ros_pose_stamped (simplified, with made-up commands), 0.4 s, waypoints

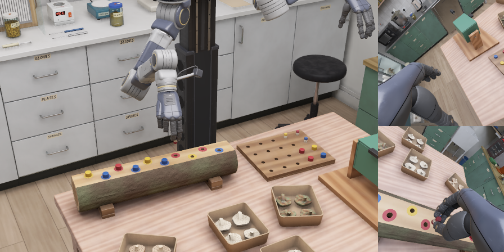R 519 -427 1044, 0 0 -100, 94 -34 0, 4, tips 15 37 124, 24 58 125, 6 54 125, -10 42 58, -21 41 52. L 458 319 1237, 0 0 -100, -100 0 0, 96, tips 15 12 123, 21 -106 124, 4 -106 125, -13 -107 122, -28 -104 102. Base. Camera 1801 -1053 1915, -76 40 -51, 47 88 -1
right_pose: {position: {x: 0.5188, y: -0.4266, z: 1.0436}, orientation: {x: -0.818, y: -0.576, z: 0.001, w: 0.001}}
right_gripper: {position: 0.0038}
right_thumb: {thumb_x: 0.0153, thumb_y: 0.0373, thumb_z: 0.1237}
right_index: {index_x: 0.0238, index_y: 0.0579, index_z: 0.1255}
right_middle: {middle_x: 0.0065, middle_y: 0.0544, middle_z: 0.1252}
right_ring: {ring_x: -0.0099, ring_y: 0.0417, ring_z: 0.0579}
right_little: {little_x: -0.0215, little_y: 0.0408, little_z: 0.0524}
left_pose: {position: {x: 0.4581, y: 0.3186, z: 1.2368}, orientation: {x: 0.707, y: -0.707, z: -0.001, w: 0.000}}
left_gripper: {position: 0.0960}
left_thumb: {thumb_x: 0.0151, thumb_y: 0.0120, thumb_z: 0.1231}
left_index: {index_x: 0.0211, index_y: -0.1056, index_z: 0.1242}
left_middle: {middle_x: 0.0040, middle_y: -0.1062, middle_z: 0.1253}
left_ring: {ring_x: -0.0125, ring_y: -0.1069, ring_z: 0.1215}
left_little: {little_x: -0.0281, little_y: -0.1044, little_z: 0.1022}
base: {forward: 0.0000, left: 0.0000, turn_left: 0.000}

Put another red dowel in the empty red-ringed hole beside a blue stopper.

right_pose: {position: {x: 0.5201, y: -0.4263, z: 1.0291}, orientation: {x: -0.818, y: -0.576, z: 0.001, w: 0.001}}
right_gripper: {position: 0.0000}
right_thumb: {thumb_x: 0.0162, thumb_y: 0.0431, thumb_z: 0.1219}
right_index: {index_x: 0.0227, index_y: 0.0519, index_z: 0.1235}
right_middle: {middle_x: 0.0064, middle_y: 0.0530, middle_z: 0.1247}
right_ring: {ring_x: -0.0099, ring_y: 0.0422, ring_z: 0.0574}
right_little: {little_x: -0.0211, little_y: 0.0408, little_z: 0.0522}
left_pose: {position: {x: 0.4581, y: 0.3185, z: 1.2368}, orientation: {x: 0.707, y: -0.707, z: -0.001, w: 0.000}}
